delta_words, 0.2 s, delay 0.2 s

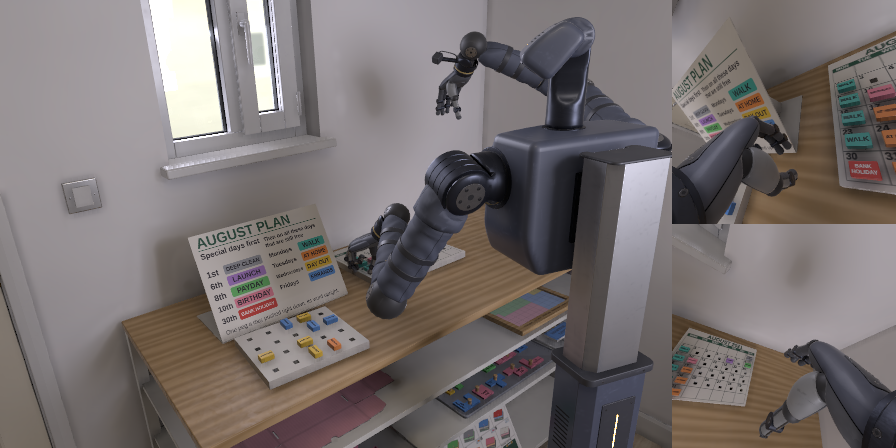R 333 229 1572, 0 100 0, -29 0 96, 96, tips 15 -12 123, 21 106 124, 4 106 125, -13 107 122, -28 104 102. L 42 655 1396, -6 100 4, 90 7 -42, 30, tips 14 -24 124, 23 -69 126, 6 -69 125, -10 -40 66, -21 -39 59. Base. Camera 745, -2 34 94, 100 6 0

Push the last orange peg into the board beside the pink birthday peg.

R right 0 L left 41 down 1 near 89 tipnear 1 ccw 17 open 1t500500500i500500500m500501500r500500500l500500500 B500500500
